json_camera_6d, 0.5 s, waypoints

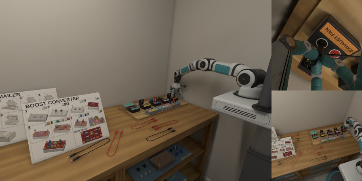R 438 41 1689, -6 87 49, -93 13 -35, 4, tips 0 -10 133, 104 -34 137, 8 10 134, -5 6 132, -104 -34 137. Base. Camera 570, 4 -96 -28
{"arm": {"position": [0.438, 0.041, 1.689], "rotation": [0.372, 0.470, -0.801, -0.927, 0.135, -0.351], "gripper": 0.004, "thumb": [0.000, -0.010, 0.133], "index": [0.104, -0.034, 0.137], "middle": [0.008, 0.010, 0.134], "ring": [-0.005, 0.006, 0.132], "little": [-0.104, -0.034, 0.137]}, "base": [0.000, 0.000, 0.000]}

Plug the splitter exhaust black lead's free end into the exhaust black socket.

{"arm": {"position": [0.438, 0.063, 1.693], "rotation": [0.372, 0.466, -0.803, -0.926, 0.135, -0.352], "gripper": 0.000, "thumb": [0.000, 0.004, 0.121], "index": [0.091, -0.030, 0.144], "middle": [-0.001, -0.002, 0.123], "ring": [0.003, -0.003, 0.122], "little": [-0.095, -0.031, 0.143]}, "base": [0.000, 0.000, 0.000]}
